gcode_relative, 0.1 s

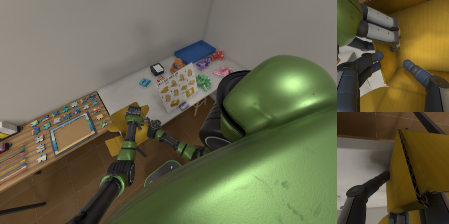R 483 -152 24, 49 16 -86, -24 97 4, 5, tips 0 -12 145, 12 13 145, -12 7 143. L 507 -120 77, -6 -43 -90, 28 86 -43, 37, tips 0 27 145, 12 -25 146, -12 -29 148. Base. Camera 85 -40 925, 41 -30 -86, -59 -80 0

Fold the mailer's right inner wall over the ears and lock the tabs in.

T1 G91 G1 X0.0 Y0.0 Z0.0 A0.0 B0.0 C0.0 S0.0
T2 G91 G1 X-0.7 Y-0.5 Z2.0 A0.1 B0.8 C3.1 S35.4
T2 M100 (middle) 0.0 1.4 -0.5
